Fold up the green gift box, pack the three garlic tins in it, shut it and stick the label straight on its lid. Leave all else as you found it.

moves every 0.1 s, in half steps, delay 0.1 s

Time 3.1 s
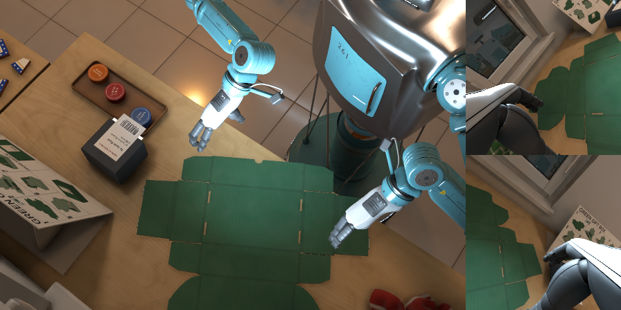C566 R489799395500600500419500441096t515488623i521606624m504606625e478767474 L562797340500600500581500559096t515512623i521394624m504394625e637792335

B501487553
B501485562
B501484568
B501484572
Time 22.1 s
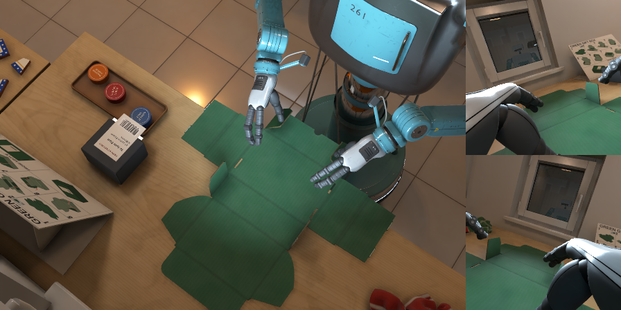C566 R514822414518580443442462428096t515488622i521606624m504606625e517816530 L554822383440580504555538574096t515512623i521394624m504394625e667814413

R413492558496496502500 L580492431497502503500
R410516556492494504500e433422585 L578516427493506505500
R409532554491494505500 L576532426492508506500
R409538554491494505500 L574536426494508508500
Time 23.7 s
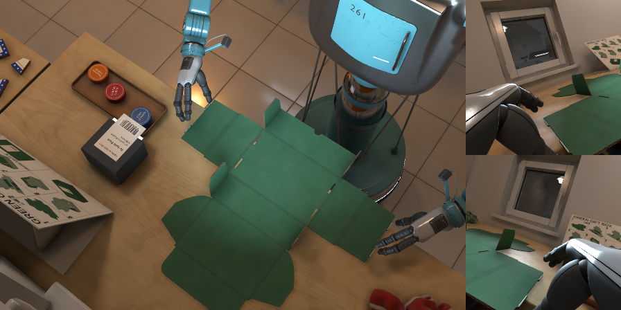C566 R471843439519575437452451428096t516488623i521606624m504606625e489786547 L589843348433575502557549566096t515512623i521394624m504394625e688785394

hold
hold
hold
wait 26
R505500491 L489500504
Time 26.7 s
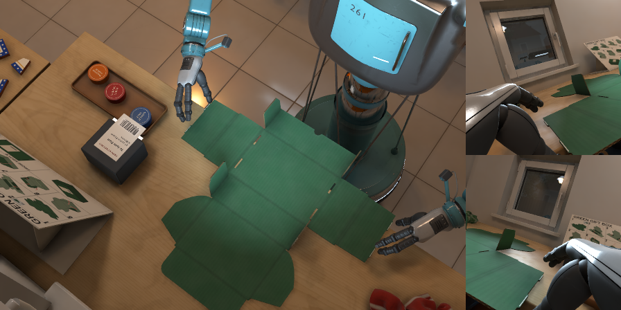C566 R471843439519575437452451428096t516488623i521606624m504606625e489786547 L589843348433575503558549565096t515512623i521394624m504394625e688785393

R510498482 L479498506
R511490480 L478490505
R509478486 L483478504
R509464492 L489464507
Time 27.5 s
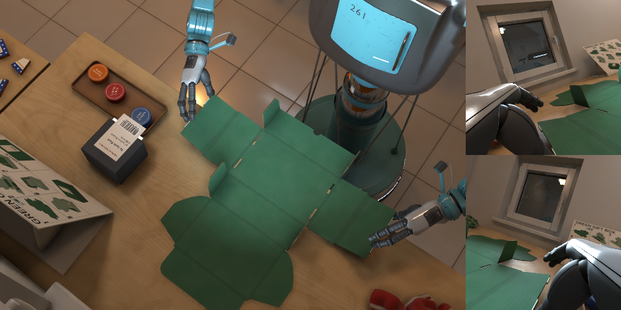C566 R475832434519575437452451427096t513487622i521606624m504606625e490786548 L583832350434575503558549565096t512513623i521394624m504394625e689784394

R534436474t505501501 L466434526500498500500t505499501
R544436466501504498500t505502500 L456434534503494500500t505499501
R553436458503508497500 L447436539504492498500
R559444453504512495500 L440446544505488497500e454570522
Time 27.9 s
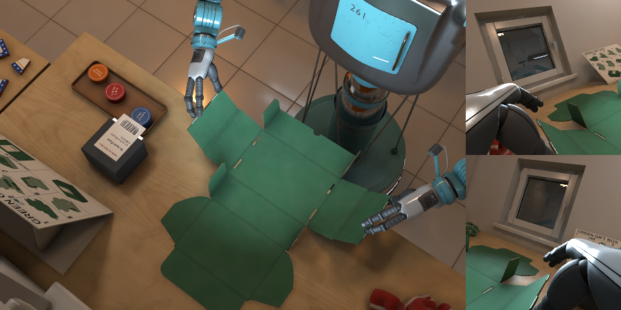C566 R483819428519576437451452427096t515488623i521606624m504606625e494793546 L575819356434575502557548567096t515512623i521394624m504394625e687790397

R559456450504514495500t504500500 L436456546505486497500
R558468452504516495500t504501500 L438470545505486497500
R557480456504514495500t504502501e544564425 L442480543505486497500t501500500
R555490458505514497500t502503501e541552425 L445490542505486497500
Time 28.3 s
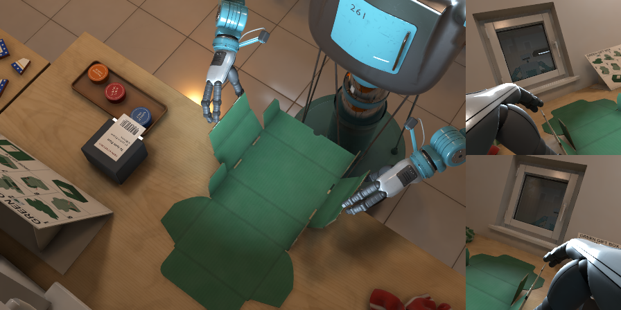C566 R493811419515577438443456431096t518489622i521606624m504606625e502806536 L564811365436577499553544572096t517512623i521394624m504394625e676802400

R549494460505512497500t501503501e543544429 L448494538505486497500t500501500
R530496476503508497500t499503500e530526454 L468496523
R512500492t498502500 Lt500499500
L499502502t500499500
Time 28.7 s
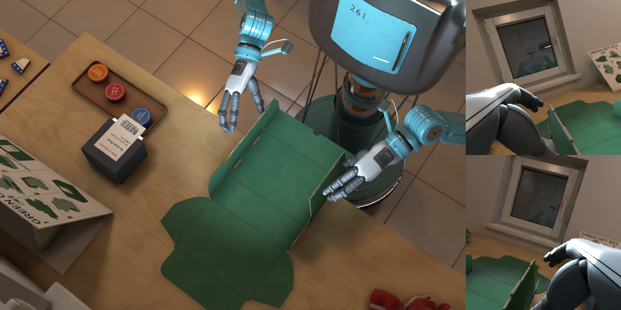C566 R503809411512579439436459434096t518492623i521606624m504606625e510815522 L554809372438579496547541578096t516513623i521394624m504394625e661813405

Rt498500500
Rt499500500
hold
hold
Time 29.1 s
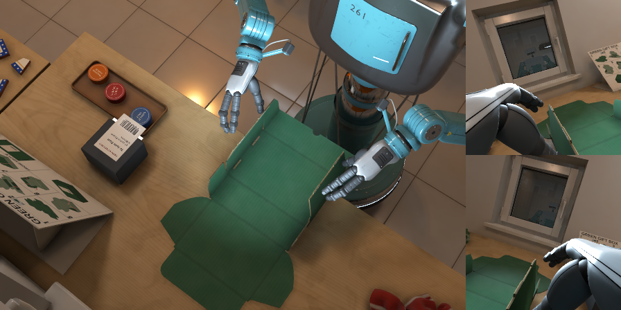C566 R503809411512579439436459434096t516492623i521606624m504606625e510815522 L554809372438579497547541578096t515512623i521394624m504394625e661813405

hold
L500500500
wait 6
Lt500500499
Rt501500500 Lt500501499
Lt500503498
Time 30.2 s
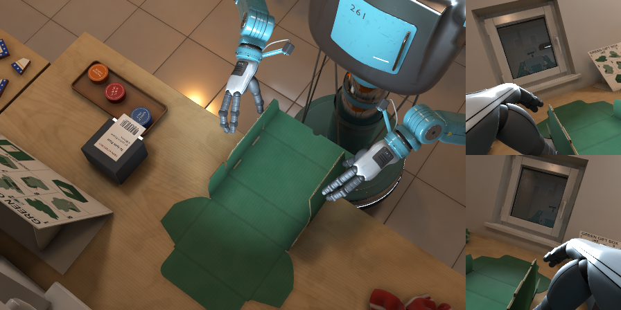C566 R503809411512579439436459434096t516493623i521606624m504606625e510815522 L554809372438579497547541578096t515512622i521394624m504394625e661813405

Lt500504498
hold
Lt501502499
hold
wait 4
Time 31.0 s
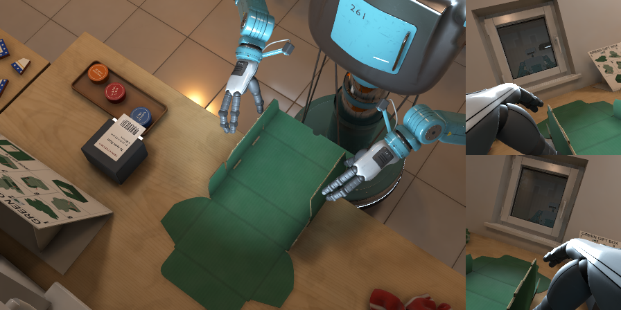C566 R503809411512579439436459434096t516492623i521606624m504606625e509815522 L554809372438579497547541578096t515516620i521394624m504394625e661813405

hold
Lt502501500
hold
hold
Lt501500500
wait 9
Rt502500500
hold
hold
Rt501500500
hold
hold
R476484504511490499500t500507503i500498501m500498500 L512484479506510489500t500495503i500502501m500502500
R455470507521478497500t499513502i500493501m500492500 L522468464509520479500t500488504i500507501m500508500
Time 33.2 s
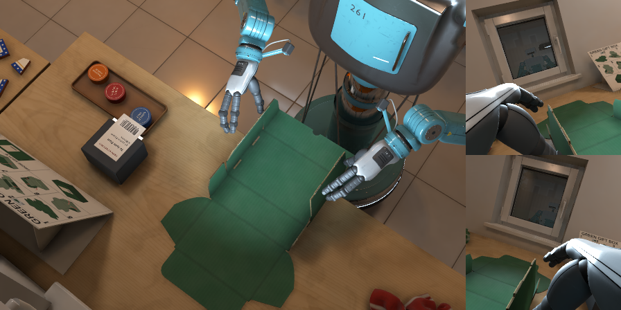C566 R503809412513579440437460433096t516493623i521606624m504606625e506813522 L554809372439579498548540578096t515516620i521394624m504394625e662811401

R459464503524472499500t499515501i500489501m500488500 L512462466505526475500t500484503i500511501m500512500
R481466495523470503500t500509499i500487500m500488500 L499468486501528477500i500513500m500512500
R498468490522468508500t500507499i500489500m500488500 L491468498499530479500t500491501i500511500m500512500
R503472487519468508500t500509500i500489500m500488500 L489472501497530479500i500511500m500512500
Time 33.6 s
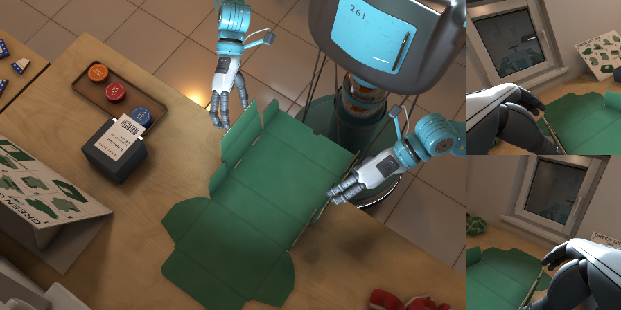C566 R496803412522587456450471418072t515507625i521593626m504595625e491803518 L557803367452587509566529570080t515501626i521407626m504405625e662800387

R500484484514468511500t500513500i500488500m500488500 L494484508493532484500t500496498i500512500m500512500
R495498481509468515500t500511500i500489500m500488500 L499500517490534487500t500492499i500511500m500512500
R493510476505468519500t500509500i500488500m500488500 L507510524488534490500t500489500i500512500m500512500
R490516474502468520500t500508500i500488500m500488500 L511516524485532493500t500488500i500512500m500512500
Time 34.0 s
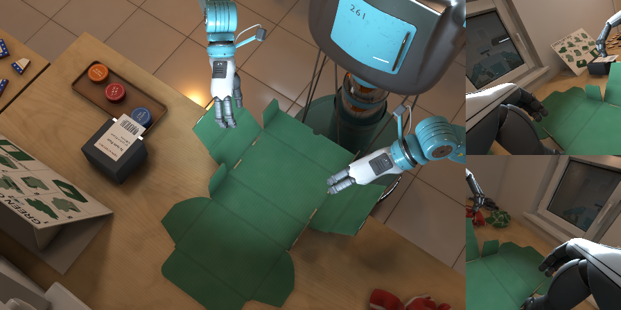C566 R496800410522593471473477406045t515519625i521579626m504579625e483795510 L556800369466593514583522551057t515493624i521421626m504421625e658793379

R490518474502468520500t500502499i500497499m500499499 L511518524484532494500t500489500i500506500m500505500
R489518476502468520500t501512497i500492498m500496499 L512520526484534494500t500490500i500505500m500505500
R489518476499468520500t500502500i500497500m500496500 L511518527485534493500i500501500m500501500
R489518476499468520500t501507499i500494500m500496500 L511518527485532493500t501495499i500507499m500504499
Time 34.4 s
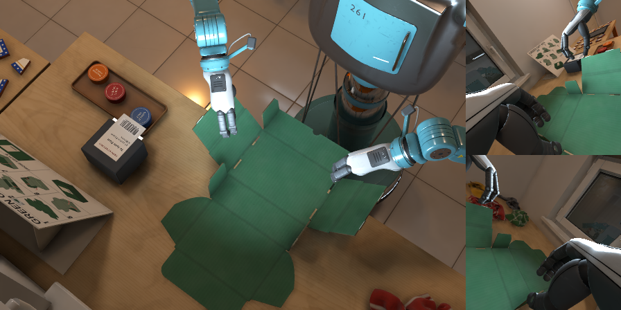C566 R494804404514597478503477403024t516529623i521567624m504570625e481791504 L559804375475596510595522523031t515478624i521432626m504432625e662790378

R491520477502468520500t500497501i500502501m500500501 L510518526484532492500t500499500i500501500m500502500
R492518475502468520500t500502500i500499500m500499500 L512520526484534492500t500499500i500501500m500501500
R489518476501468521500t499496501i500501500 L512520526485534493500t501489498i500505498m500503499
R489520476501466521500 L512520526485532493500t500498500i500499500m500499500
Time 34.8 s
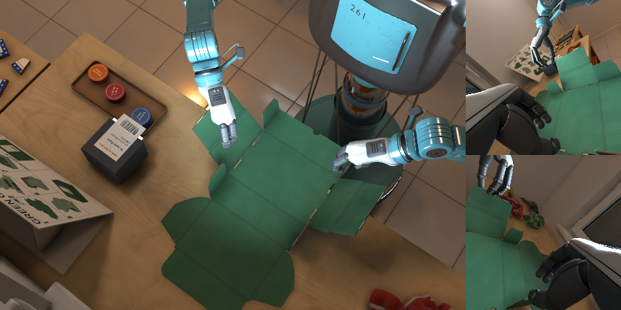C566 R492808400506598480525480405022t516530624i521566625m504568625e481790498 L561808379481598504598519501027t515476624i521435625m504434625e662789377

R491520477502466520500 L512520526485532493500t500498500i500501500m500501500
R491520477502468520500t500499500 L512518526485534493500t499503501i500496501m500499501
R489520476499468520500 L511518527485534493500
R491518477499468520500 L511520527485532493500m500499500
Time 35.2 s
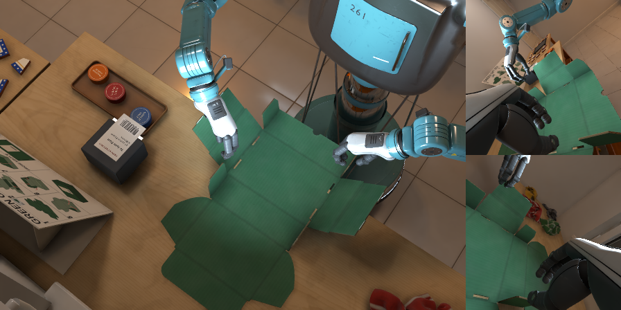C566 R489813394495598481553487416024t515527624i521566625m504567625e481787489 L565812385487599496595512472022t515472624i521435625m504434625e662788376

R491520477502468520500 L511522527485532493500
R491526477502470520500 L512526526485532493500
R493542484501478514500 L509540518488522495500
R497554495499490507500 L504552508494510498500
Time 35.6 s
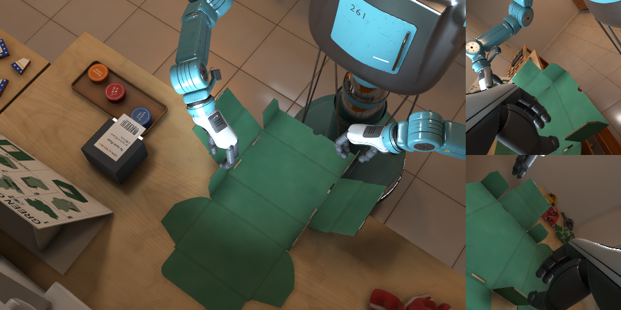C566 R487817389487597480570495428024t515527624i521566625m504567625e482785483 L567817390489599488588504452024t515473624i521434625m504434625e661788376

R498538499 L502540504
R500514500
R500500500500500500500
R500500500
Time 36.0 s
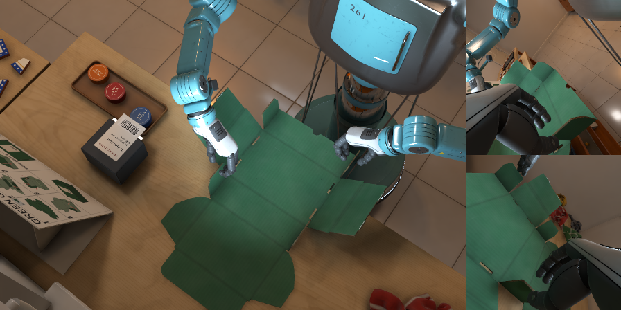C566 R486824388485597479573497432024t515527624i521566625m504567625e484787482 L567824391490598486586502448024t515473624i521434625m504434625e661790378

hold
R500508500t500505500i500496500m500496500 L500508500t500495500i500505500m500505500
R500524500 L500524500
R500536500t500505500m500496500 L499536502t500495500i500505500m500505500
R500540500t500504500i500496500m500495500 L499540502t500496500i500505500m500505500
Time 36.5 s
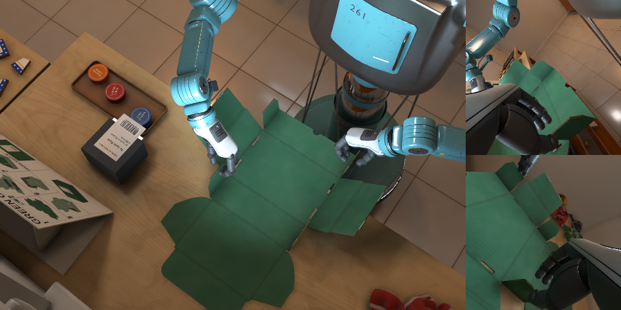C566 R486827389485597479573497432016t515531624i521562625m504563625e485788482 L568827391490599486586501449016t515469624i521438625m504438625e662791379

R500532503t500504500 L499530502t500496500i500505500m500505500
Rt500504500i500496500m500495500 Lt500496500i500505500m500505500
Rt500504500i500496500m500495500 Lt500496500i500505500m500505500
Rt500504500i500496500m500495500 L502500501t500496500i500506500m500505500
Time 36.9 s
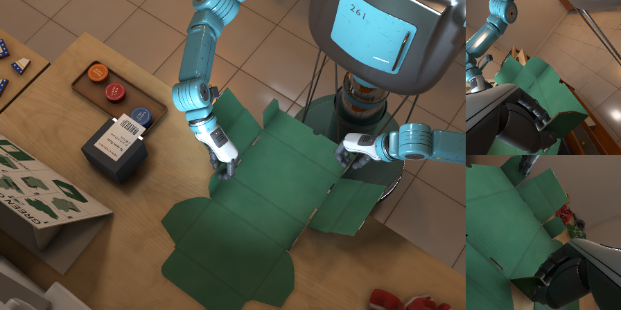C566 R486832389485597479573497432007t515536624i521558625m504558625e486790482 L567832391490598486586502449005t515464624i521444626m504444625e662793380

Rt500504500i500496500m500495500 Lt500495500i500505500m500505500
Rt500501500i500496500m500499500 L500500500t501495498i500504498m500502499
R497502495t500499500i500495500 L497500495t502484494i499509495m500504497
R492502488t500507498i500498499m500497499 L490500487t503474488i499514492m500508495
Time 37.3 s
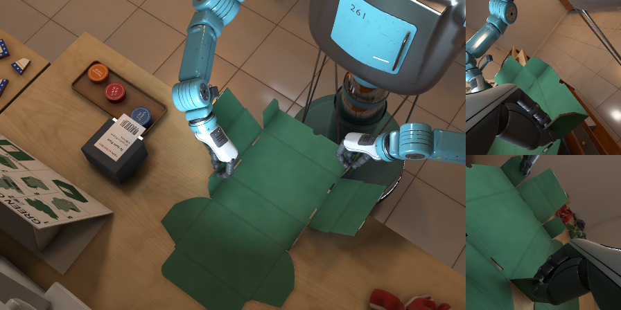C566 R486832389485597479573497432002t515537625i521554625m504555626e486790482 L567832391490598486586502448000t515462625i521448625m504447626e662793380

R484500479t501518493i499492496m500494497 L482500478t503473487i498516492m501509495
R475500467t503528488i499486493m500491496 L475500467i497516492m501510495
R470498460t503528487i499484492m501490495 L472500459500502500500
R469498459 L470500457i494515493
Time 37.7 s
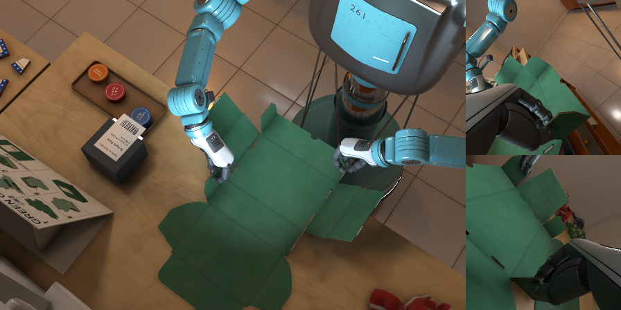C566 R482833383485597479573497432000t515540624i523552625m504554625e488786474 L563832386490599486586502448000t516461624i525449624m505447625e657793379

R472500464m501490495 L472500462t503474488
R477502471 L479502469
R487502484495500509500 L482500475507500495500
R503500503486502520500 L482498475519500487500
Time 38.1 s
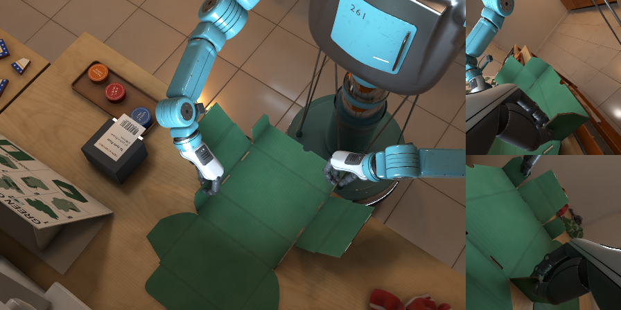C566 R477832376484596479573497432000t516539624i527550624m505553625e491782466 L558833378490599487585502447000t514460624i518449625m504447625e651793377

R514500517480502528500 L481498476526500480500
R519502521476502529500t503529486 L481498479531502479500
R520506519476502529500 L482502478531502479500
R520510519476502529500 L483506476531500479500
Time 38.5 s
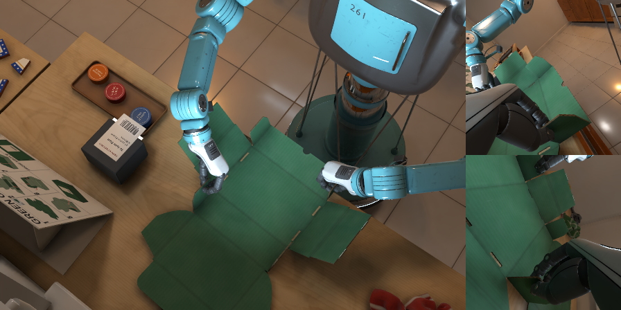C566 R479832379466587465572501430000t517539624i527550624m505552625e487791482 L555832375503600507584501446000t513460624i518449625m504447625e638791374

R519514521476502529500i492485492 L482510478532500477500
R518516520473500527500 L482512480532500477500
R513518516479498519500 L487514484525500482500
R508516509490498510500
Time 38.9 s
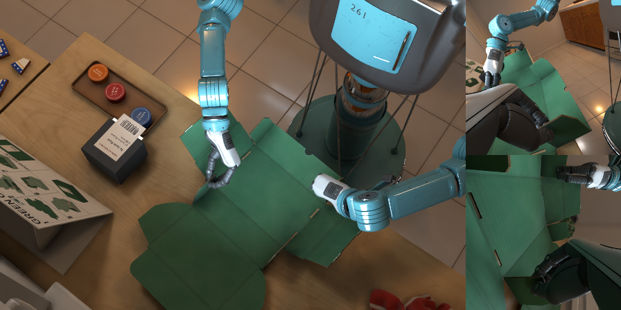C566 R482832382449570451570501429000t515540624i524551624m505553625e489798493 L552832371518594529584501446000t513460624i518449625m504446625e623787374

Rt506528487
hold
hold
R498514506502500504500 L504516493503498497500
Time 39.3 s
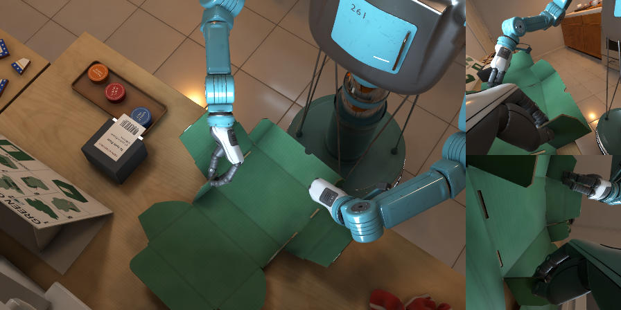C566 R482832382447567448571501429000t515540624i524551624m505553625e489799494 L551831371520593532584501446000t513460623i518449625m504446625e622787374

R498516509497500510500 L506518487507498495500
R500518513493500515500 L504518483511498493500
R502518517490500518500t507528486 L502520481513498490500
R501520521489502520500 L501522480513500487500
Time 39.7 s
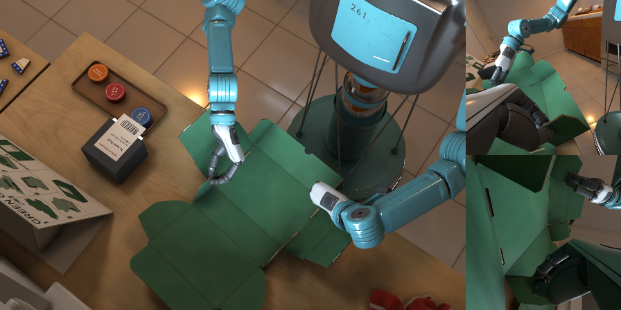C566 R482832383442560445571503429000t515540624i524551624m505552625e491802498 L552832369521590537584502446000t514460624i518449625m504446625e617785374

R499522523489502520500 L498522483511500486500
R499522523492502516500 L497522487509500489500
R499522520495500512500 L496520489505500491500
R499520514498500506500
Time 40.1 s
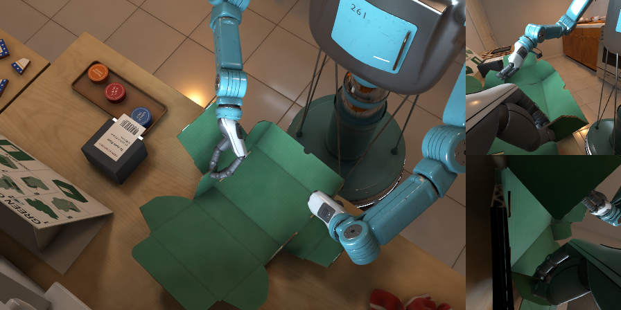C566 R483832387436548440570505429000t516539624i524551624m505551624e494805503 L552832366527586544584501446000t514461624i518449625m504447625e608780375

Li501516492m500509496
hold
Rt507530486m500495497
hold
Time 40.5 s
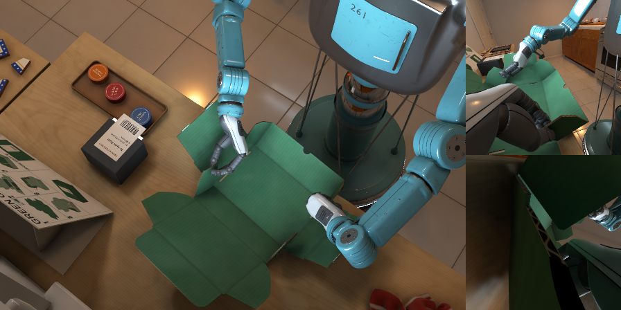C566 R483833388435545439570505429000t516538624i524551624m505550624e495807505 L551832365528585545584500446000t514461624i521450624m504447625e605778376

hold
R499518504505504497500 L497518497496504502500
R504518508506508492500 L493518496491510505500
R508518509510508488500 L491518495488512508500
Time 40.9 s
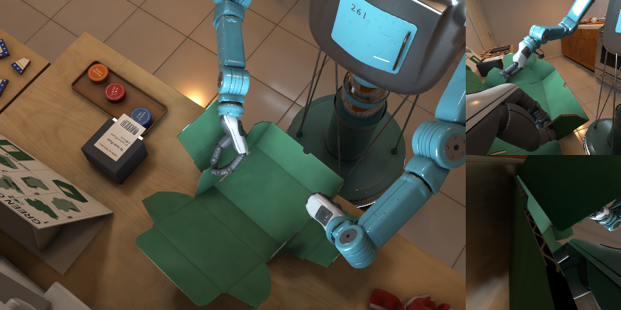C566 R483833389434546441569504427000t516538624i524551624m505550624e496807505 L550833365528586542582501443000t515461624i521450624m504447625e603777376

R508518509513508485500 L491520495485510511500
R509518508516506480500 L492520494482508516500
R511518509519502474500 L492522494479508519500
R511518509518498471500 L494522495478506521500
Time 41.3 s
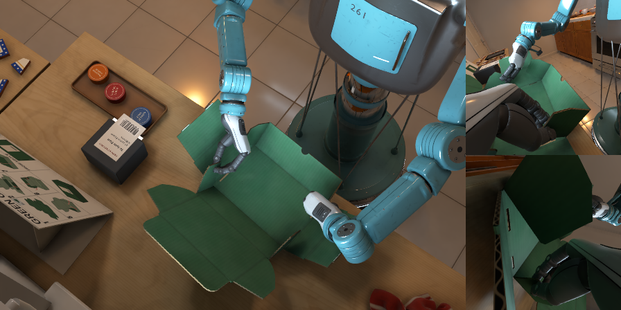C566 R486834391439559447567501426000t516539624i524551624m505551624e495806504 L548834363520593530578503437000t517461624i522449625m504448625e608780375

R506518508517496470500 L493522496479506519500
R505518507514498480500 L497520497487504513500t501473488i498517492
R502516504t508530485
hold
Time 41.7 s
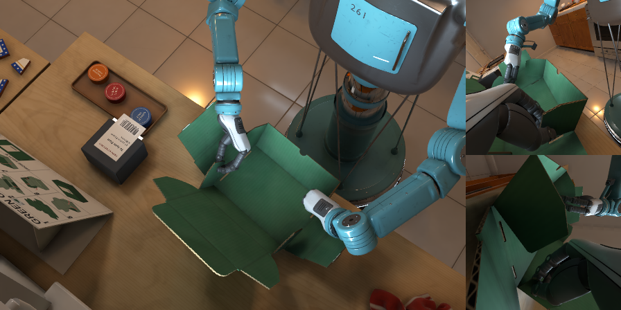C566 R487835392448569450568498427000t515539624i524550624m505552624e492803503 L547835363512597521576505435000t516460624i520449625m504448625e614783374

hold
R503516505507498488500 L497518497492500506500
R506518508508494481500 L494522495486500514500
R510522510505490481500 L492524494483500517500
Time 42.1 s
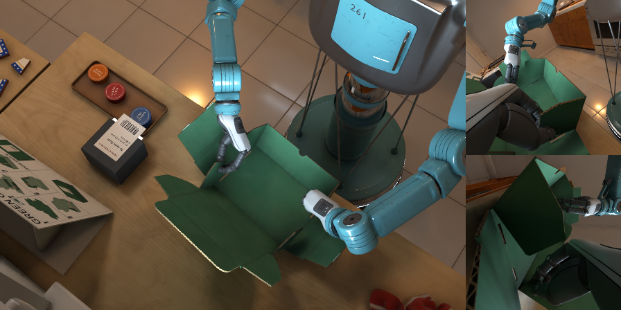C566 R488836392453573450569495428000t515539624i524551624m505552624e490802503 L545836362507598517575506435000t516460624i520449625m504448625e616785374

R511524512501490486500t509530485i496484491m500492497 L494524495485502519500t500474488i499518491m501508495
R511526512499490489500 L493526496485502519500
R508526509498490490500 L494526495483500517500e532518503
R506526508499492492500i499485493m501490496 L495526496485500516500
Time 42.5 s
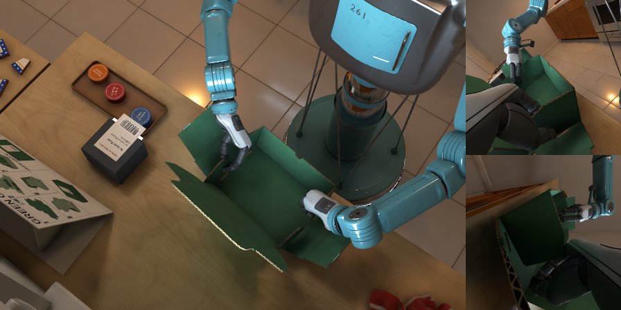C566 R490838394463574445574488434000t514541624i520552624m504553625e488800506 L543839361495600506574508433000t516460624i522449625m504448625e621788375

R505524507499494494500 L497526497487502513500
R506522505499494494500 L497524497490502510500
R505522504500498497500t510527487i502485494 L500522497492500506500
R508524496502506507500 L501516498495500506500
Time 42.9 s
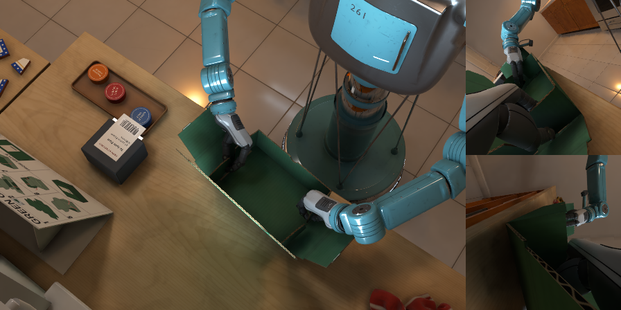C566 R491841395466574442576485437000t514542623i518553625m505554626e488800507 L542841360488599500573509432000t515460624i522449625m504447625e624790375

R515526489504512517500t510526487i500483492m500489494 L501512498497500503500
R517524486506518521500i496479489
R517520486507522524500 Li497519490m501510495
R516520487508524525500
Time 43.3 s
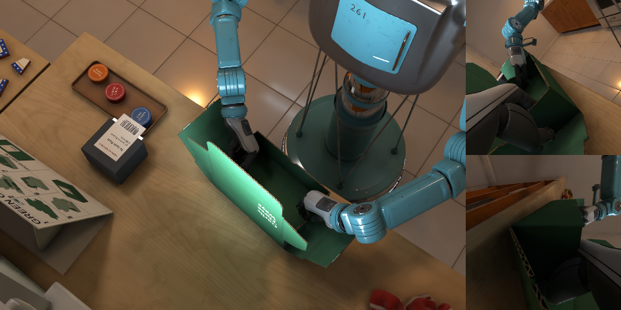C566 R494843392450569448570497428000t518542623i522554625m505553625e497808504 L542842360486599499573509432000t515460624i522449625m504447625e625791376

R513518487507522524500
R508518494504514517500t506525487i498479489m500491495
R506516499502506507500 L501506498
Ri499480490
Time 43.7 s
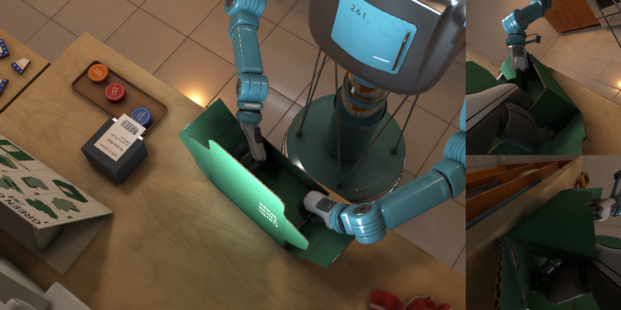C566 R495843391438565455563505422000t517542623i519554625m505552625e504812501 L542842360486599499573509432000t514460624i521449625m505448625e625791376

Rt506526488i500482492
hold
Ri498480490 Lt501486495i499509496m500504498
Rt502527487i493479488m500494497 L500504500t501500500i500500501m500501500
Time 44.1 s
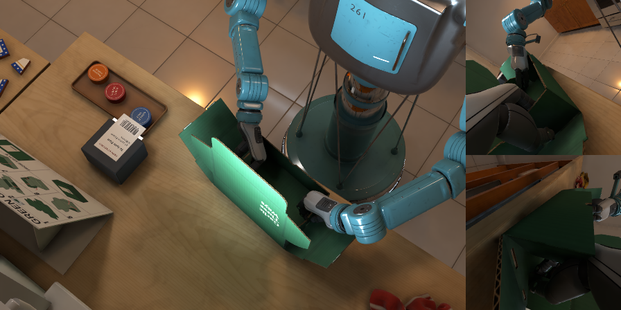C566 R495843391438564454563505422000t521540624i526553625m505550624e504813501 L542842360486599499573509432000t514461624i521449625m505447625e625791376

L499502502t500501500i500499500m500499500
R502518501i497480490 Lt500501500i500499500m500499500
L499500502t500501499i500498499m500498499
Ri499482491 L497498500t500502499i500497499m500497499
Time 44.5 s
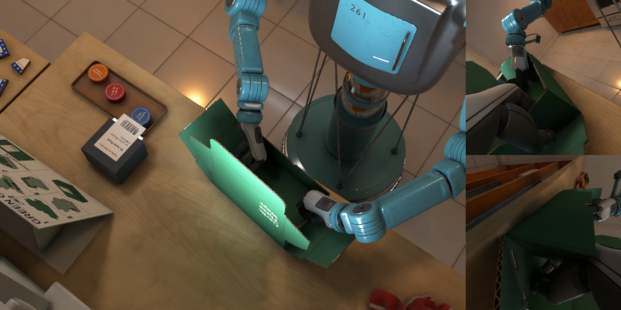C566 R495843391439565455563505422000t518541624i520554625m505551625e504812501 L542842361486599499573509432002t514463624i521447625m505446626e625791376

L497498500t501509500i500490500m500491500
L496498502t501514500i500485500m500487500
L496494502t501517501i500482501m500487500
Rt502526487i497480490m500493496 L497486500t501520500i500483500m500486500
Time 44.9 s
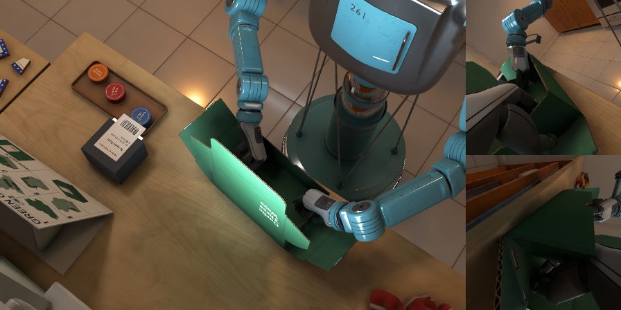C566 R495843391438565455563505422000t519541624i522554625m505551625e504812501 L541841361486599499573509432027t515474624i521432625m505433625e625791376

L498462499499502502500t501518500i500489500m499488500
L498428499493504505500t500515499
L499404494490504510500t500502500
L506400487490500512500t500496500
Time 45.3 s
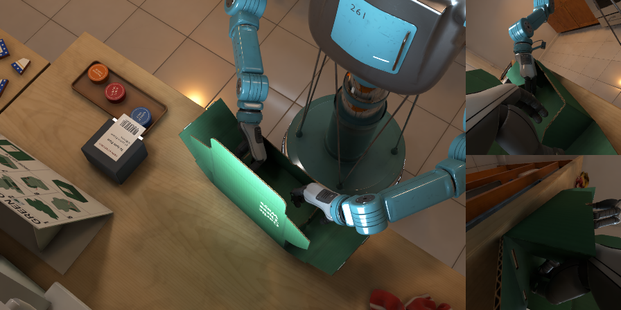C566 R495843391438565455562505422000t518541624i523554625m505551625e504812501 L541828361483598494571508430056t515492624i521421625m504421625e628787373

L514416473499492517500t500494501
L524442458508484522500
L530460447514478524500
Rt501526488 L533466444515476525500t500499500e552502499
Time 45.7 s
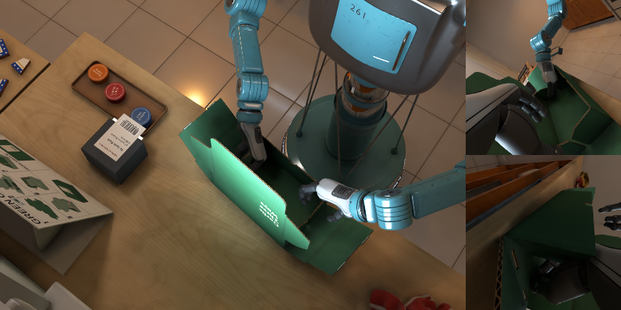C566 R495843391438565455562505422000t518541624i523554625m505551625e504812501 L544814354471596494575518436051t515487624i521421625m504421625e634785371

L534466443515474525500
L537470440515474525500
L546484432514478527500
L558504420512482530500
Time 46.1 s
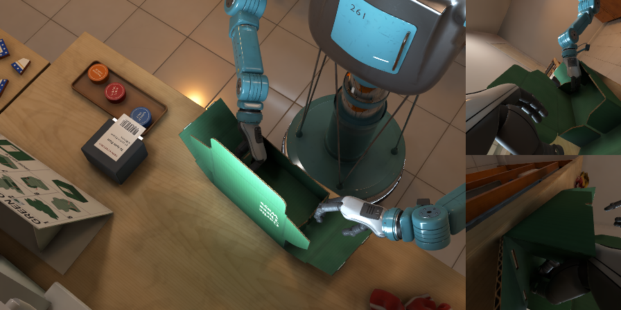C566 R495843391439565455562505422000t518541624i523554625m505551624e504813501 L552807341452588498579542456050t515486624i521421625m504421625e646787372

L565520414510486529500
L568528414508488528500
L552524434503490521500
L525514466502494510500
